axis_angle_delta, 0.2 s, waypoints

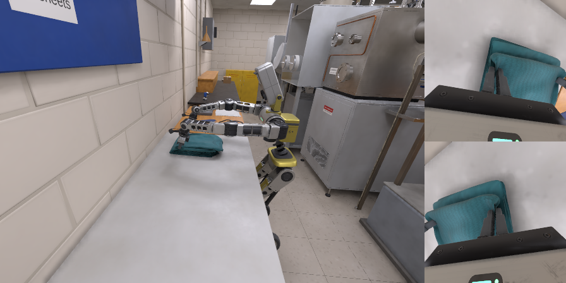R 669 -130 915, 31 28 -91, -4 -95 -31, 6. L 677 115 914, 28 -31 -91, -4 -95 31, 6. Base. Camera 414 1322 1501, 3 -91 -41, -100 -5 4

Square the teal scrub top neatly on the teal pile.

right position: 0.1 -0.1 0.2; rotation: -0.44 -0.90 0.00 0.7; gripper: 0.4
left position: 0.1 -0.1 0.3; rotation: -0.44 -0.90 0.00 0.7; gripper: 0.4
base: 0.0 0.0 0.0
